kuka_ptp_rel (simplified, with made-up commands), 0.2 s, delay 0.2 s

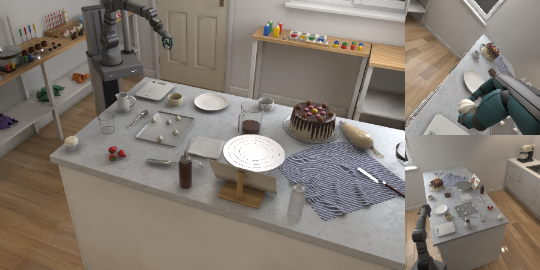R joints -16 9 12 88 1 47 -5, 487 241 248, 0 0 -100, 85 52 0, 14, tips 13 20 105, 12 56 106, 6 37 54. Torso joints 576. Base. Camera 2571 -624 1162, -73 39 -57, 46 89 1

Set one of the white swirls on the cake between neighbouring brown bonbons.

GRIP(0.0)
SET_base({forward -16.1, left 40.0, turn_left -2.52})
